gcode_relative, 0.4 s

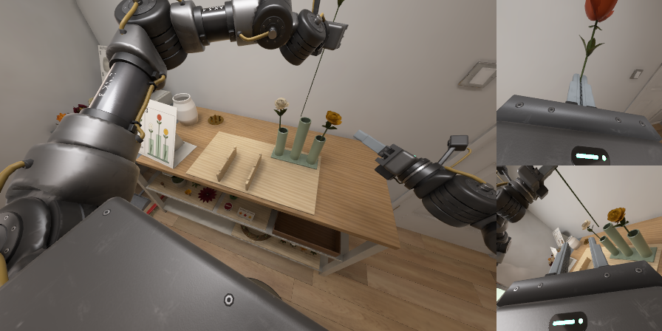R 561 -69 372, 60 80 -2, 68 -52 -51, 36. L 766 111 549, 99 -15 -5, -15 -99 -5, 2. Camera 119 36 648, 58 31 -75, 47 -88 0

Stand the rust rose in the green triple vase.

T2 G91 G1 X10.5 Y-1.4 Z1.9 A-2.2 B-1.5 C1.7 S0.0
